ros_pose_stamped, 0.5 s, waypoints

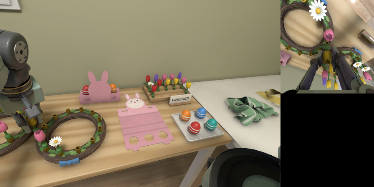R 734 93 115, 26 0 -96, 0 100 0, 23. Camera 311 132 455, 49 -66 -58, -77 -64 8
pose: {position: {x: 0.7341, y: 0.0929, z: 0.1148}, orientation: {x: 0.002, y: 0.991, z: 0.001, w: 0.132}}
gripper: {position: 0.0234}

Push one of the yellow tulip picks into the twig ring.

pose: {position: {x: 0.7346, y: 0.0932, z: 0.0903}, orientation: {x: 0.002, y: 0.991, z: 0.000, w: 0.132}}
gripper: {position: 0.0199}
